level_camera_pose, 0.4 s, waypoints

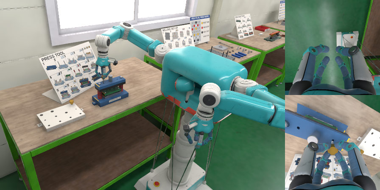R -195 622 1194, 0 100 -3, -95 -1 -31, 17, tips 0 -14 122, 16 0 123, 0 16 122, -15 0 122. L 253 588 626, -1 100 -1, -99 -1 14, 26, tips 0 20 123, 19 0 123, 0 -19 123, -19 0 123. Base. Camera 801, 4 53 85, 100 -7 0
R451655549500600497405499469017t500500500i500500500m500500500r500500500 L563647406499600499401499514026t500500500i500500500m500500500r500500500 B500500500

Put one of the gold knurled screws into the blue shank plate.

R451658548500600496405498468002t500526481i463500469m500463469r535500470 Lt500499500
